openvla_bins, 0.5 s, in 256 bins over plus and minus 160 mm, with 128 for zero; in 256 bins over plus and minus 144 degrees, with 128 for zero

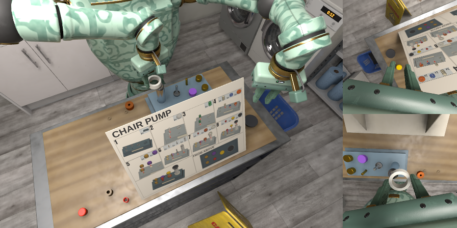R -62 -121 667, 2 48 87, -77 56 -29, 50. L 268 -46 558, 2 49 87, -99 -13 10, 24. Base. Camera 729, -3 -48 -87

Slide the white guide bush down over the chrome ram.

138 125 140 128 128 128 107 128 128 128 128 128 128 55 128 128 128
